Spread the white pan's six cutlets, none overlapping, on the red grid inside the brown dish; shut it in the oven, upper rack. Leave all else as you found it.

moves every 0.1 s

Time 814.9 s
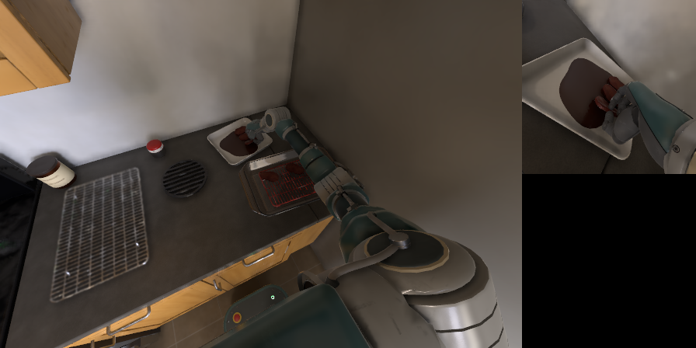C555 R491654401496600504432495573000t518541604i519559606m506544565r490541558l479540553e550610310 E475555

R504468487500506500500t500503499m500501498r500501498
R505472484499510499500t500503499i500497499m500501498r500501498
R504480485499510499500l500501499
R503486488499507499500t501503499i501496499r499501499
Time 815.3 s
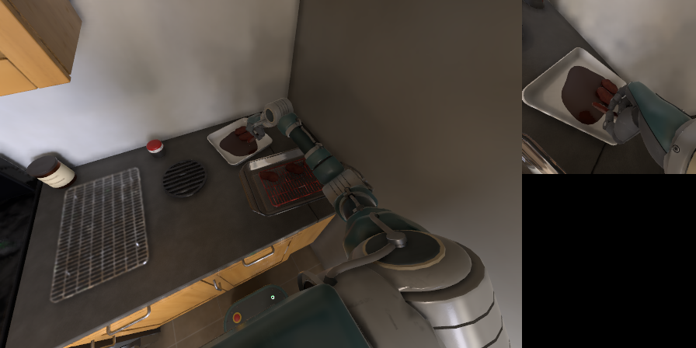C555 R492643396497600504440495580000t518542604i519558606m507545563r490542556l478541551e555611308 E475555

R501493493499504500500
Rt501504499
Rt500504499i500496498r500501500
hold
hold
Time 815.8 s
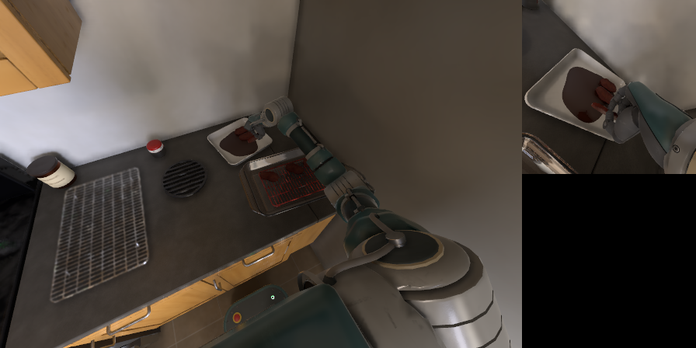C555 R493642394497600503443496582000t518542605i519557607m507545563r490543556l478542551e556611307 E475555

Rt501504498
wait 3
R505496495500503500500
R513492490500507500500
R526486483500514500500
R536482478500519499500
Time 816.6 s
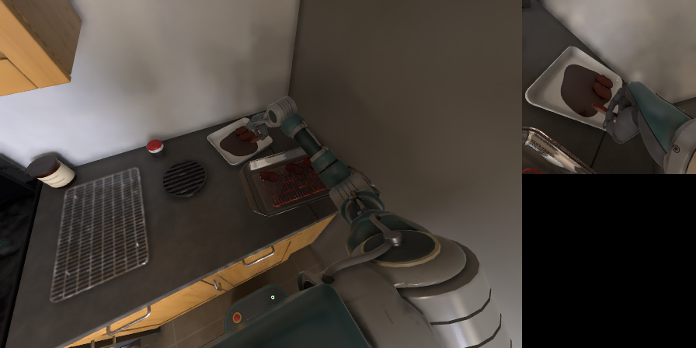C555 R498639391498600503451496587000t518543605i518557607m507545563r490543556l478542551e561612304 E475555

R542482474499523499500
R543485473499524500500
R544491472499525500500
R546497472499525499500
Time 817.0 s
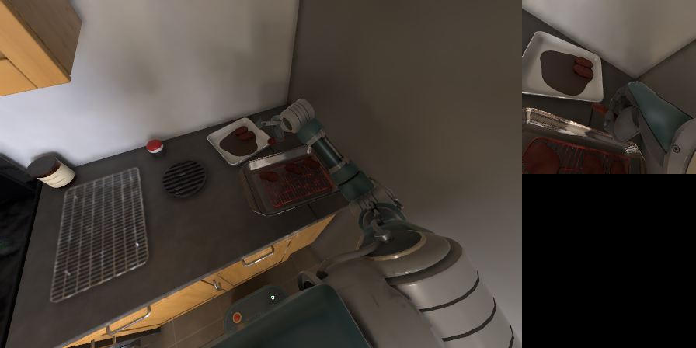C555 R516633381498600503482497598000t518543605i518557607m507545563r490543556l478542551e573614296 E475555

R547500471499526499500
R547501471499525499500e525501473
R547504471499523500500
R547507472499520500500
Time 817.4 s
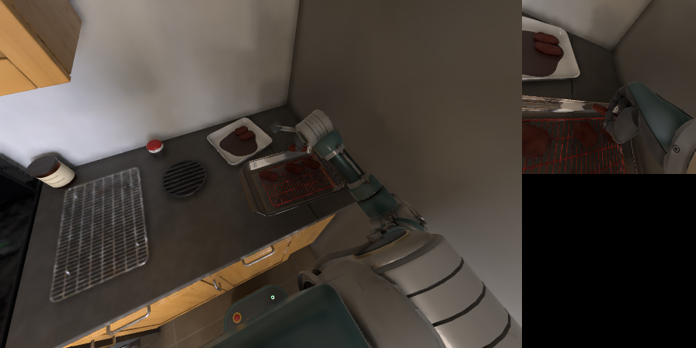C555 R535634370499600502516498599000t518543605i518557607m507545563r490543556l478542551e583614284 E475555

R546512472499517499500
R544515473499514499500
R540518474499511499500
R534520475499509500500
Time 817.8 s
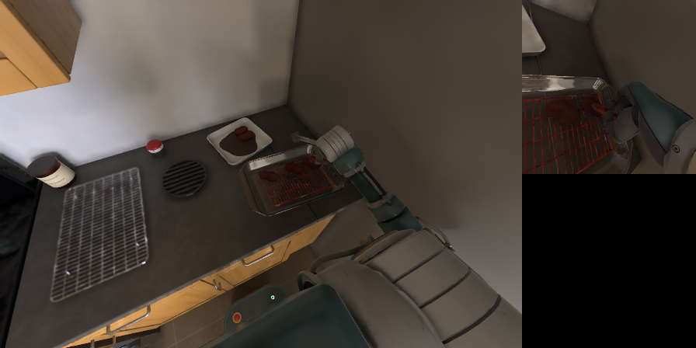C555 R553640359500600501536499593000t518543605i518557607m507545563r490543556l478542551e590615269 E475555

R518523478
R502525481
R491523481500500499500
R489519479e498504482
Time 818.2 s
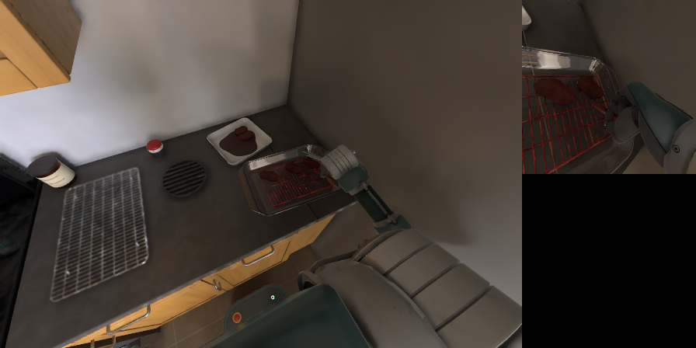C555 R557649351500600500541500591000t518543605i519557607m507545563r490543556l478542551e590617258 E475555

R492513482t500500499i500498499m500500503r500499502l500499501e500501486
R495508488t500493501i500503500m500499506r500499503l501499503
R497504494t500488502i499507501m499501508r500498508l501498507
Rt500488502i499507501m500499508r500498507l501499505
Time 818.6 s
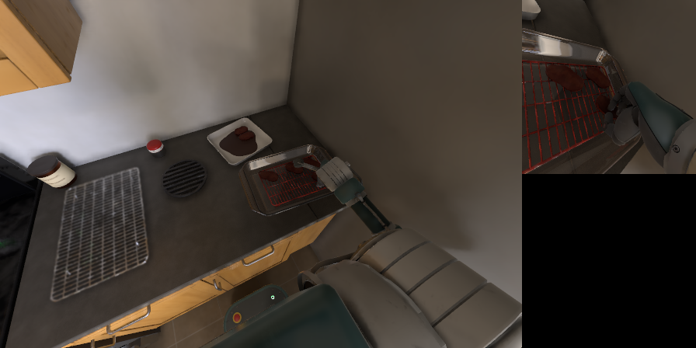C555 R555654346500600500541500591001t518536606i518560607m506544568r490542560l479540554e590618254 E475555

R498500498
Rt500497500m500499503r500499503l500500502
R499499498r500500502
Rl500500502
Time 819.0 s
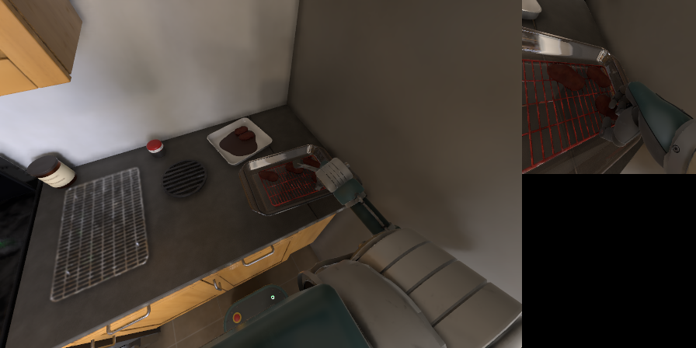C555 R554654346500600500541500591010t518529607i517565608m506543574r490540566l479539558e590618253 E475555

hold
R499500499
R499499499
R500492500
R499484502
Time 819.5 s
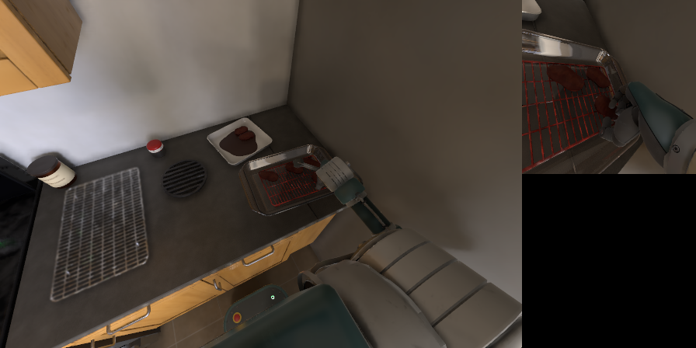C555 R554653346500600500541500591010t518529607i517565608m506543574r490540566l478539559e590618254 E475555

R492479509
R482479517
R471482527
R463487534
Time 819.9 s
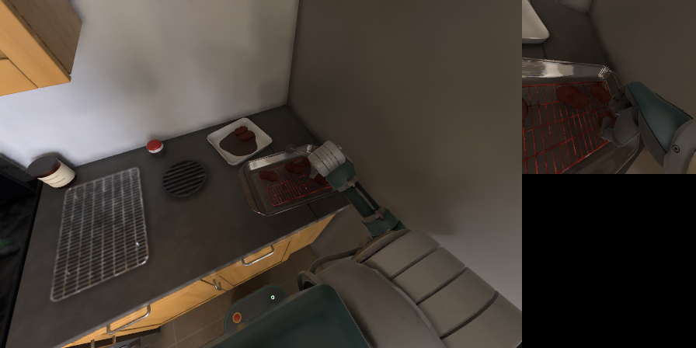C555 R546644354500600500540500591010t518529607i517565608m506543574r490540566l478539559e587619265 E475555

R458491538500498500500
R457494538500495500500
R457498538501489500500
R456502538502484501500e477496534
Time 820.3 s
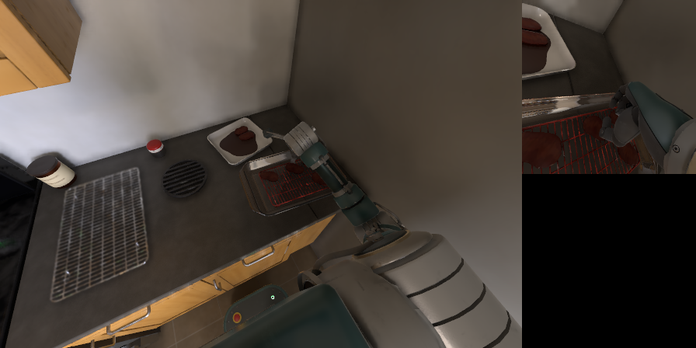C555 R529642370501600500531500595010t518529607i517565608m506543574r490540566l478539559e574621283 E475555

R455505539502479501500
R455506540502477500500
R455507540502476500500
R455507540502476501500
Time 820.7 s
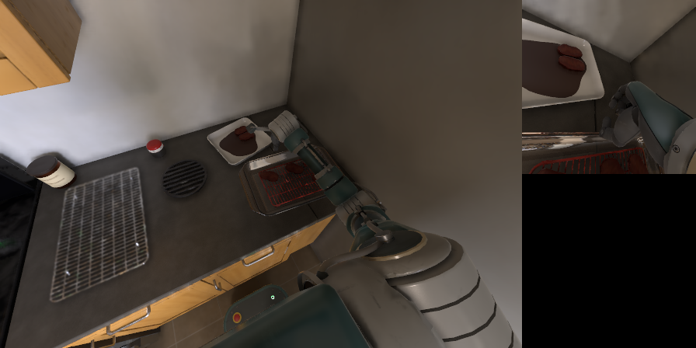C555 R511645387500600502499498600010t518529607i517565608m506543574r490540566l478539559e564618296 E475555

R455507539502476501500
R455507539502476501500
R457507538502477501500
R461507535502479501500
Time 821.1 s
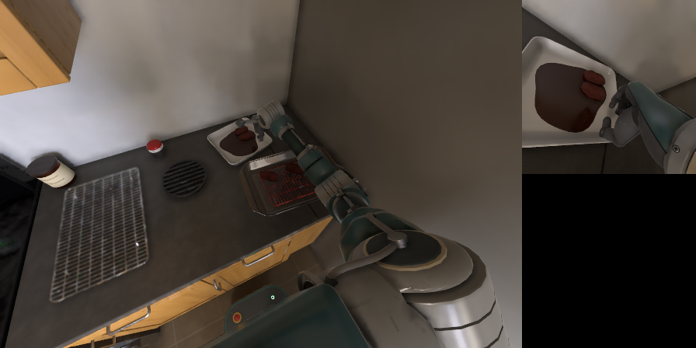C555 R493648403499600503467496594010t518529607i517565608m506543574r490540566l478539559e550612309 E475555

R470505526502484501500
R481503515502490501500
R491501506501495501500
hold
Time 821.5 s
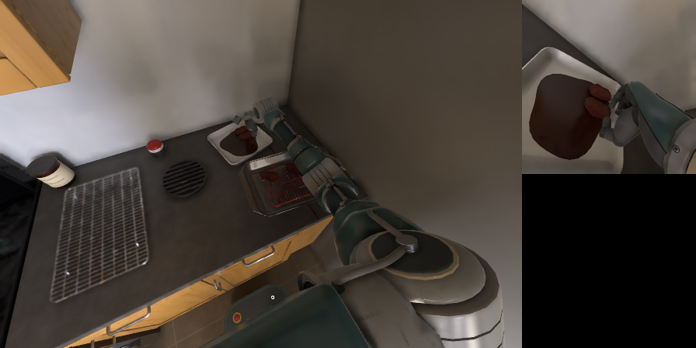C555 R486649410498600504455495589010t518529607i517565608m506543574r490540566l478539559e542607315 E475555

hold
hold
hold
R497507497500499500500
R494515497500498500500
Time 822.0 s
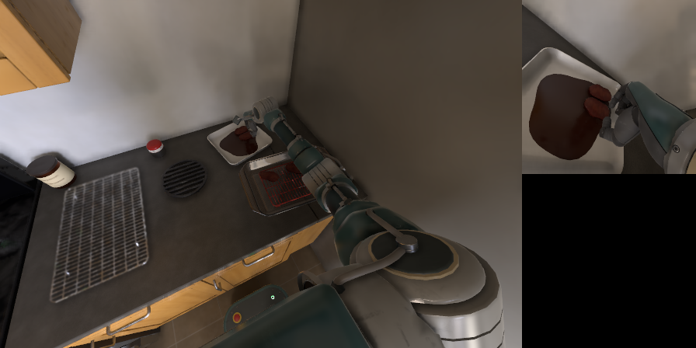C555 R486650410497600505455495589010t518529607i517565608m506543574r490540566l478539559e541607315 E475555

R493523496500498500500
R493525497500498500500
R496522497
R498515498
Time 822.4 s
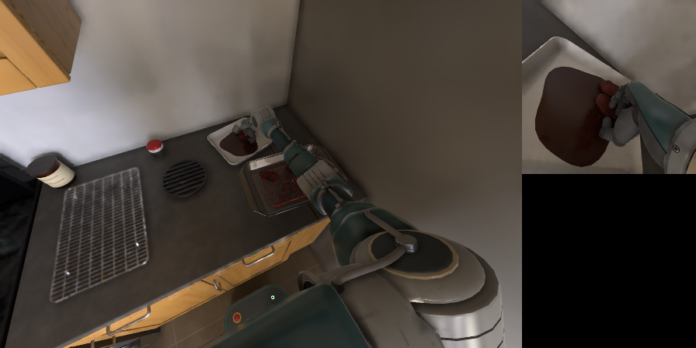C555 R484658409497600504453495588010t518529607i518565608m506543574r490540566l478539559e538608314 E475555

R500509497
hold
R501506497
hold
Rt500503500i500499502
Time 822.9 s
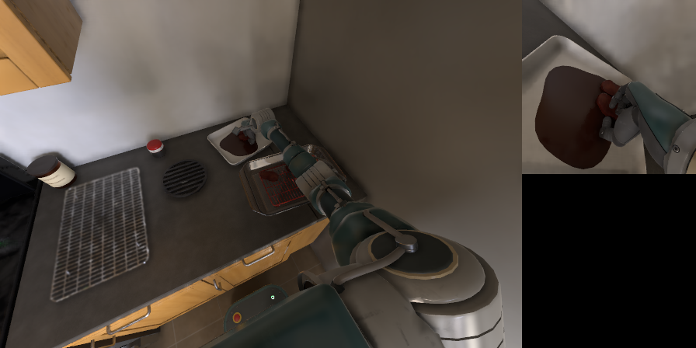C555 R483660410496600505453494588009t518529606i518564606m506543574r490540566l478539559e537608314 E475555

Rt500505500i500497501
Ri500497501
Rt500503500i500497501
Ri500497502
Rt500502500i500502502
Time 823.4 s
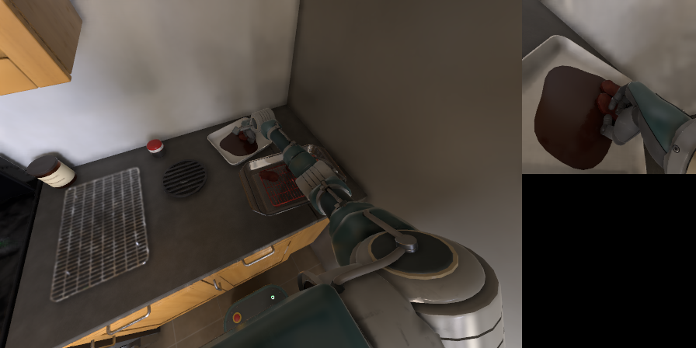C555 R483660410496600505453494588002t518534606i518560606m506543574r490540566l478539559e537608314 E475555

Rt500503500
hold
Rt500503500
hold
Rt500502500
Rt500502500
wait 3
Rt500497500i499501501
Rt500500499i499499501m500500499r500500499
Rt500503498i500497500m500500497r500500497l500500498
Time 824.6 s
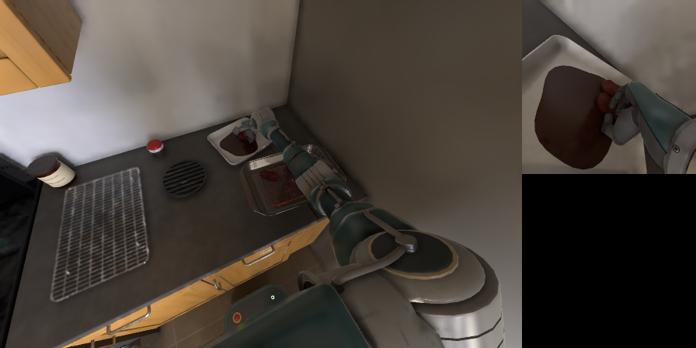C555 R483660410496600505453494588001t517537606i518561606m506543573r490540566l478539559e537608314 E475555

Rt501505497i501496499l501500497
Rm500500497r500500497
R501504497i500497500m500500497r500500497l501501498
R501499497m500500497r500500497l501501498
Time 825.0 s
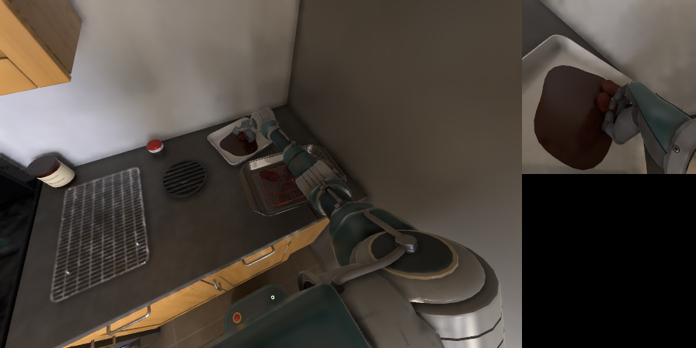C555 R483660410496600505453494588000t518540604i519559605m506543569r490540562l479540556e537608314 E475555

R501494496m500500497r500500497l500500498
R501489497500500499500t500502500m500500497r500500497l500500498
R501483497i500497500m500500497l500500498
R501474495t500503499m500500497r500501497l500501498
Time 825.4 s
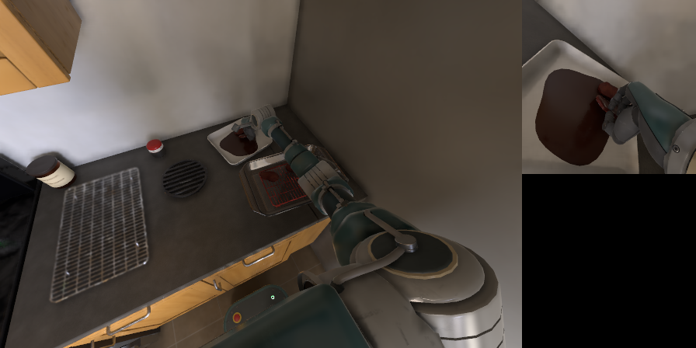C555 R484655409497600505453495588000t518541604i518558606m506543565r490540559l479540553e539608313 E475555

R502469491500501500500t500503499i500496499m500501498l500501498
R504468487499505500500t500503499i501496498m500501498
R505472484499509500500r500501499l500501499
R504479485499510499500t501503499m500501499
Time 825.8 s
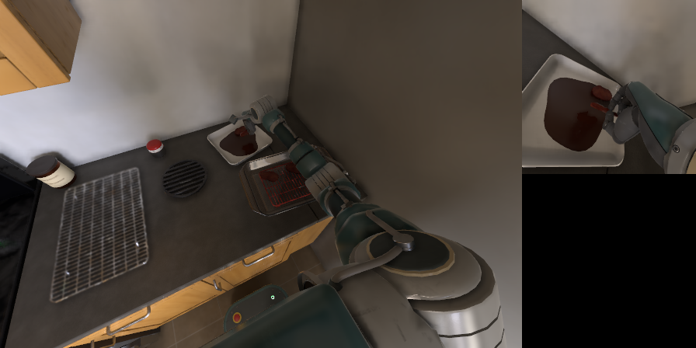C555 R485644404498600504460495592000t518542604i519557606m506544563r490541557l478542551e544609313 E475555

R503486488499508499500r499501499
R502492493t500503499r499501499
R501497497500502500500i500496498
Rt500503499r500501500
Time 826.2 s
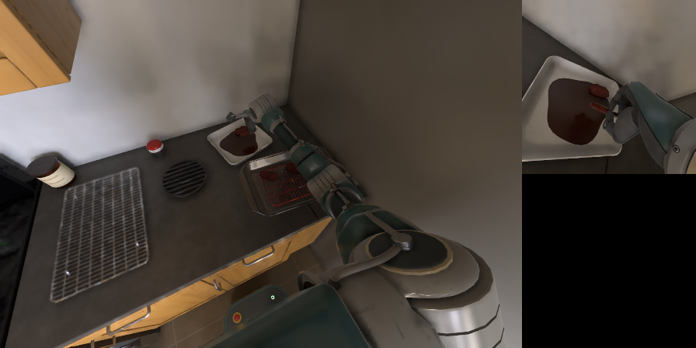C555 R486641402498600504465496594000t518542604i519557606m506545563r490542556l478542551e545610312 E475555

R499500498500500500500i501496499
hold
Rt501504499
Ri501496498
R502498496500501500500i500495498
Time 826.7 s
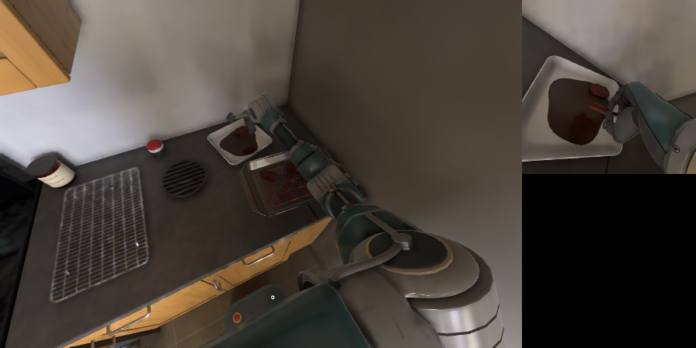C555 R486641402498600504465496594000t518542605i519557607m506545563r490543556l478542551e545610312 E475555

R507495490500504500500
R516492481500510500500t500504498
R525487471499515500500i501495497e523508486
R532485464499519500500t501505498
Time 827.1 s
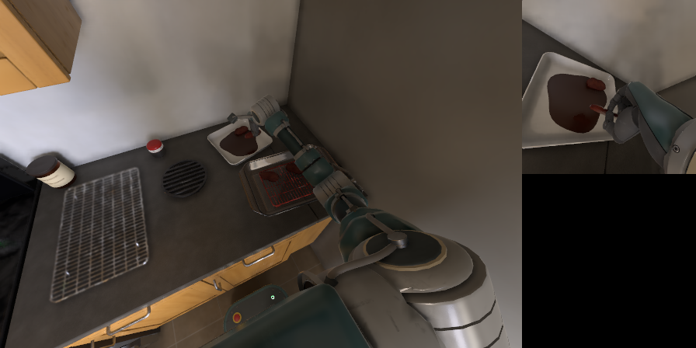C555 R491639397499600503474496597000t518542605i519557608m506545563r490543556l478542551e551613307 E475555

R536483461499521500500
R537487459499522500500
R537490459499522499500
R537495458498522499500
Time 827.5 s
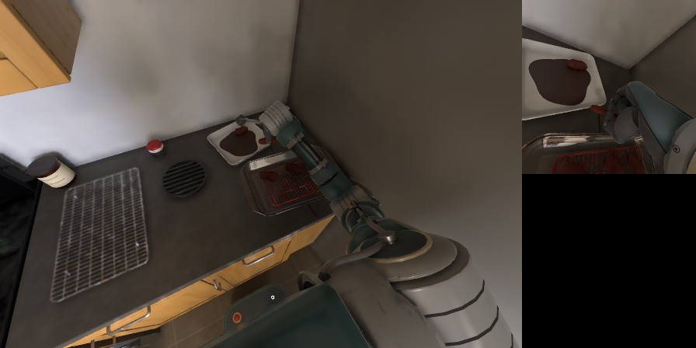C555 R505634382499600503503497600000t518542605i519557608m506545563r490543556l478542551e561617299 E475555

R538498458498523500500
R538503459498521500500
R536507459499518499500e524506471
R533515462499513499500e527504467
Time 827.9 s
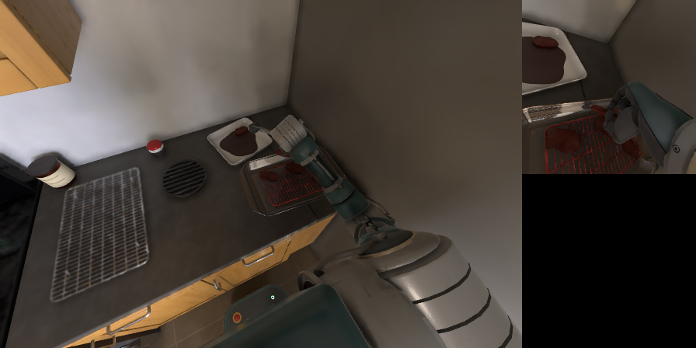C555 R521634365499600501532499595000t518542605i519557608m506545563r490543556l478542551e570621287 E475555

R530524465499507499500
R520530471
R507529477
R496526480
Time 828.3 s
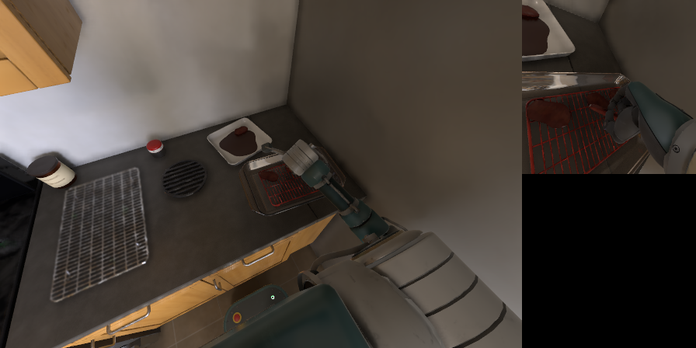C555 R531645352500600500541500591000t518542605i519557608m506545563r490543556l478542551e578623274 E475555

R490522479
R490517480t501503498i501496497m500500501
R493512484t500497500i500501499m500499505r500500503l500500502
R496507490t500490501i499506500m500501507r500498507l501497505
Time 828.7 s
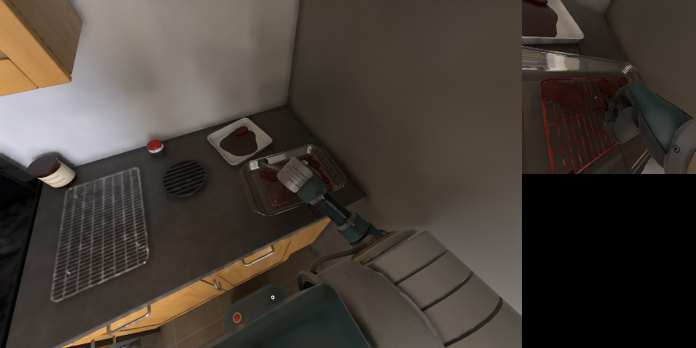C555 R528653345500600500541500591000t518541605i519557607m506545564r490543557l478542551e578625267 E475555

R497503495t500488502i499508500m500499509r500498508l501497507
R498500497t500490502i499506501
Rt500495500m500499504r500499503l500500504
R499499497r500500502l500500502
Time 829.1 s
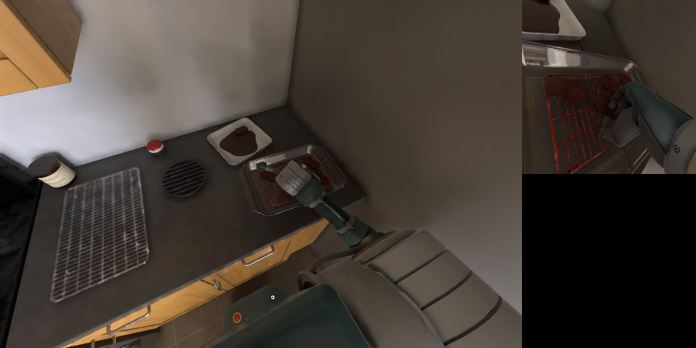C555 R527654343500600500541500591010t518529607i517565608m506544573r490540565l479539559e578625266 E475555

Rm500500501
Rr500500501
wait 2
R500492500
R499484502
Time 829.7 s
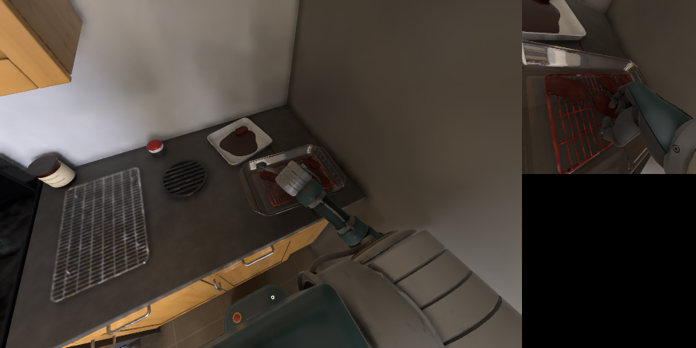C555 R527653343500600500541500591010t518529606i517565608m506544574r490540566l479539560e578625266 E475555

R494478510
R487478520e486499529
R478482533e476500539
R472486542500500501500e468500542
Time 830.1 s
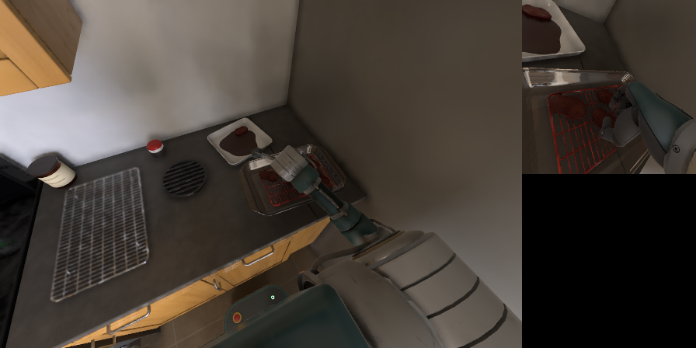C555 R524645349500600500541500591010t518529606i517565608m506544574r490540566l478539560e572625277 E475555

R468491546501500504500e465499539
R468494546501500507500
R469499547502500512500
R469503548503499516500
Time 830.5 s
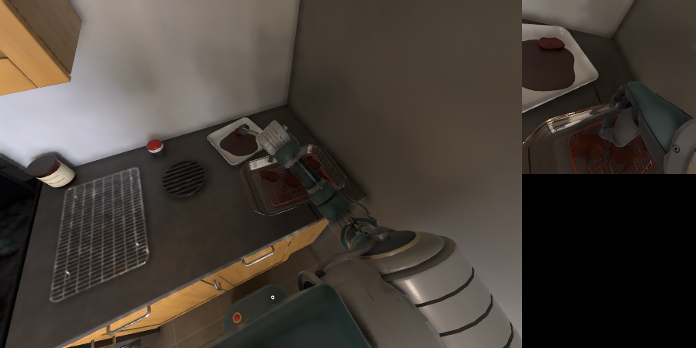C555 R509642371491600501541503591010t518529606i517565608m506544574r490540566l479539560e558624291 E475555

R469506549504499519500
R469506549504500520500
R469507549504500520500
R469507549504500520500
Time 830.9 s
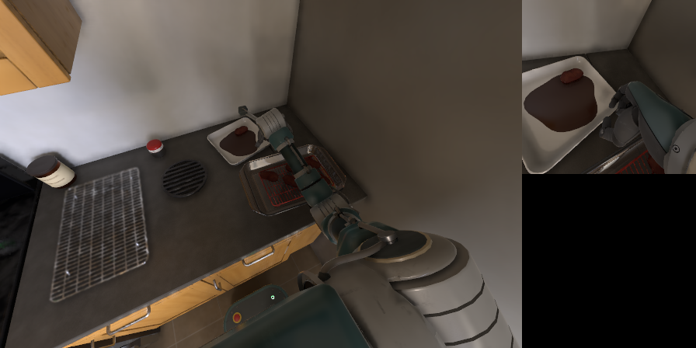C555 R496644391465594504538510592010t518529606i517565608m506544574r490540566l479539560e546622298 E475555

R470507547504499520500
R473507543504500518500
R480505532503500514500
R487503520503500509500
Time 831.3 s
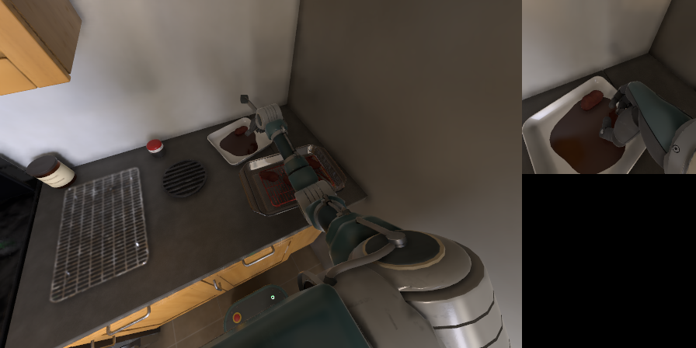C555 R485646407445583507534515593010t518529606i517565608m506544574r490540566l479539560e536617305 E475555

R494501508
R499501501501501501500
hold
hold
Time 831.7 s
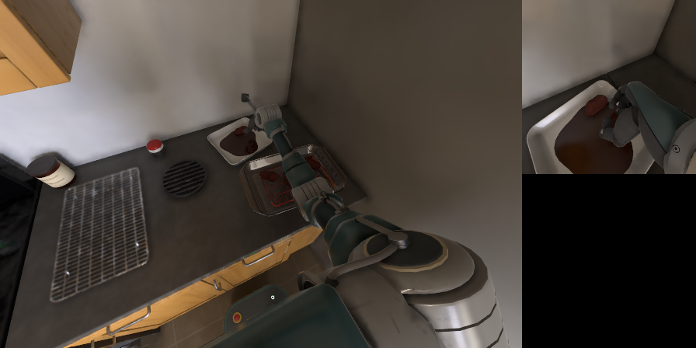C555 R482647411441580508534516593010t518529606i517565608m506544574r490540566l479539560e534616306 E475555

hold
R494503502
R488506505
R480510509
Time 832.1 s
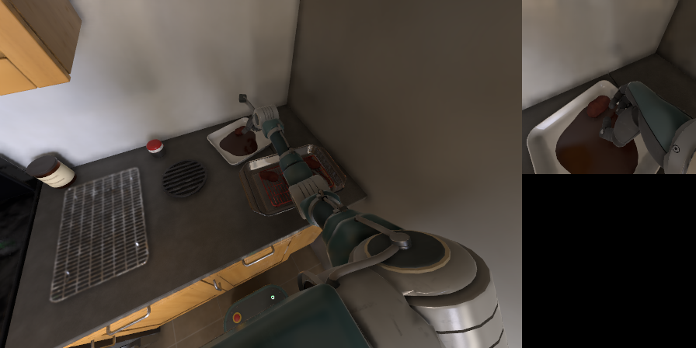C555 R479649413441580508534516593010t518529606i517565608m506544574r490540566l479539560e532615307 E475555

R476514511500500499500
R478517510
R484518507500500499500
R492516503
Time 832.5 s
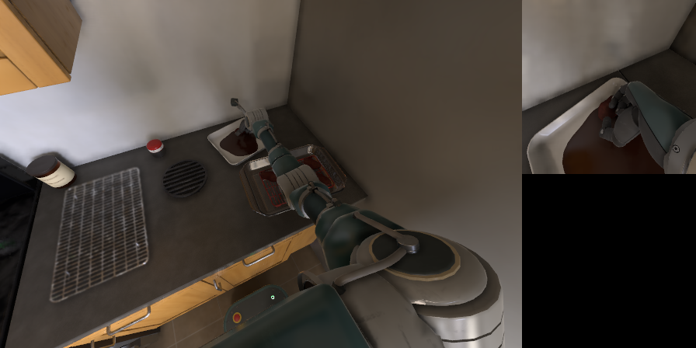C555 R472656417441581507534516593010t518529606i517565608m506544574r490540566l479539560e524609312 E475555

R498511500
R501506498
hold
hold
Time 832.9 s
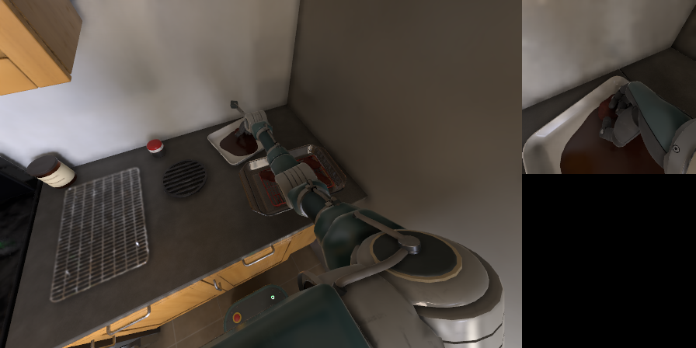C555 R471658418441581508534515593010t518529606i518564607m506544574r490540566l479539560e522608313 E475555

R500501495499500498500
R501500491498499495500
R503499488496498490500
R503499487494498487500
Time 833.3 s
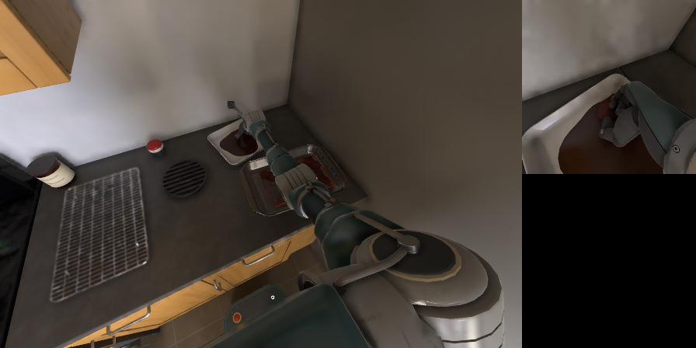C555 R472658415449586505533515593010t518529606i518565608m506544574r490540566l479539560e523609312 E475555

R503500487494498485500
R502500487494497484500
R503500487494497483500
R503500488494498484500
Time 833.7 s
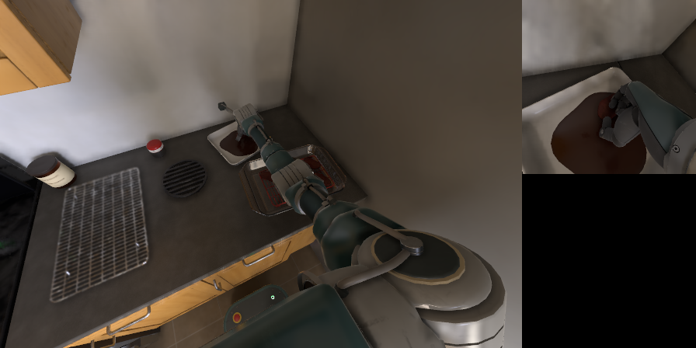C555 R474658410470595496534515593010t518529606i518565608m506544574r490540566l479539560e520606314 E475555

R502499490495498488500
R501498492496498491500
R501493495
R500487497500499498500
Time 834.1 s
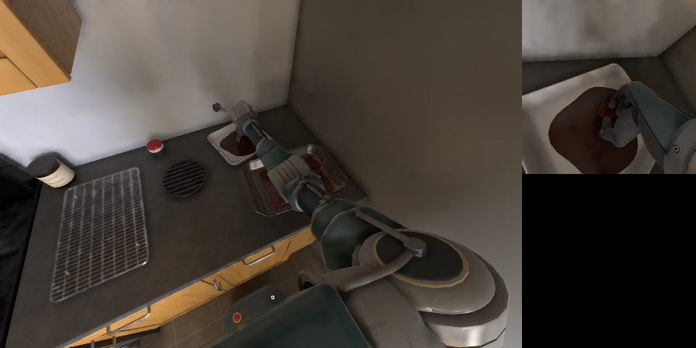C555 R475657408480598491533515593010t518529606i517565608m506544574r490540566l479539560e518604315 E475555

R502484499502492499500e510498503
R503485501504483498500
R506489502505476496500
R506493502506472496500
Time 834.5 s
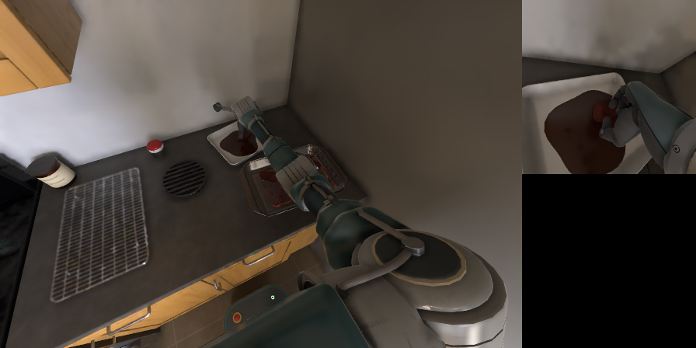C555 R477652409485599492514510598010t518529606i517565608m506544574r490540566l479539560e524605315 E475555

R506495502507469496500
R506495502507469496500
R507495502507469495500
R507496502507469495500
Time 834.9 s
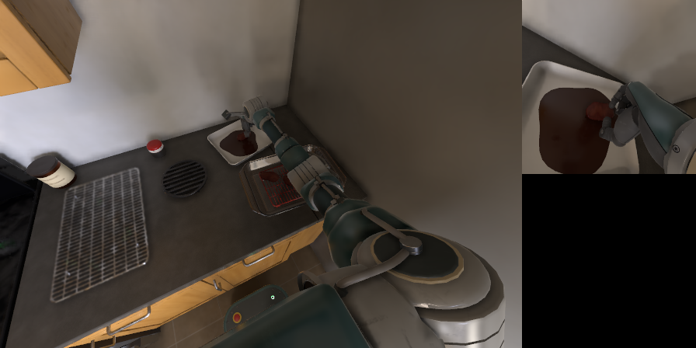C555 R480651411494600497472501596010t518529606i517565608m506544574r490540566l479539560e531606316 E475555

R506496501507471496500
R506496501507473497500
R505496500505480498500
R503497500503487498500
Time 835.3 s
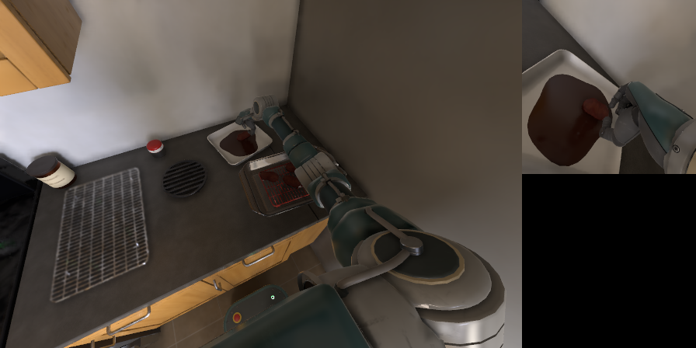C555 R483649412498600505439495579010t518529606i517565608m506544574r490540566l479539560e536604317 E475555

R501498499502493499500
hold
R500499498500500500500
hold
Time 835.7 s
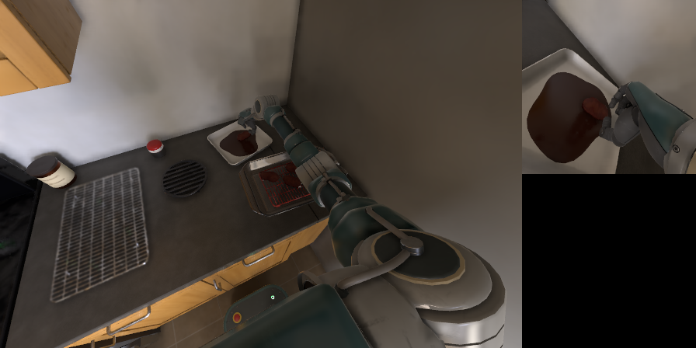C555 R483649412499600507435494575010t518529606i517565608m506544574r490540566l479539560e537603317 E475555

hold
hold
R497506496499499501500
R495514495499497501500
R494522494499496501500
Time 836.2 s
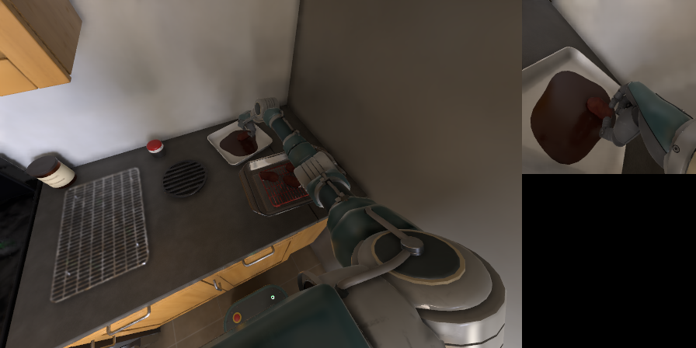C555 R482653411498600505433495574010t518529606i517565608m506544574r490540566l479539560e535604317 E475555

R494525494499496502500
R496522494
R499515496
R500508497
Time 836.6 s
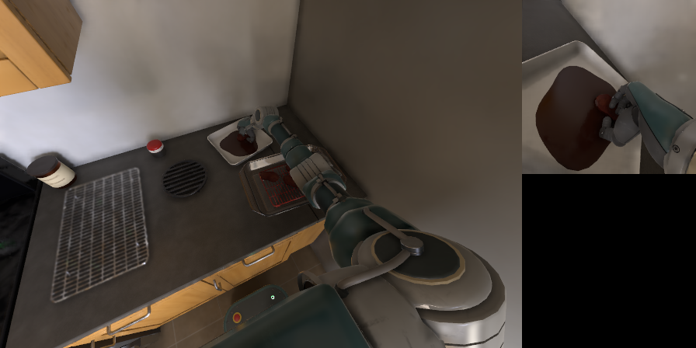C555 R481660411495600505431493572010t518529606i518564607m506544574r490540566l479539560e533604317 E475555

hold
R500506497499500499500
hold
hold
Rt500503500i500499502
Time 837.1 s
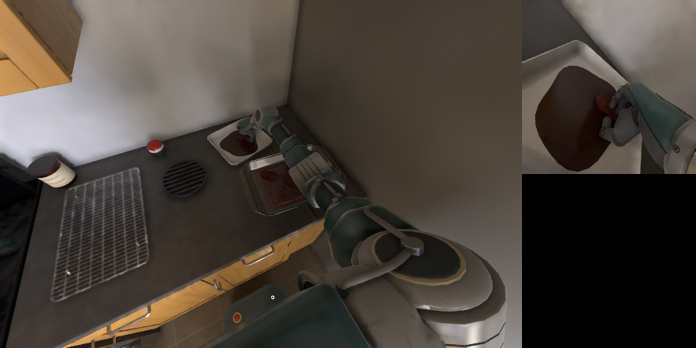C555 R480660411495600505431493572010t518529606i518564606m506544574r490540566l479539560e532604318 E475555

Rt500505501i500497502
Ri500497502
Rt500503500i500497501
Rt500502500i500497502
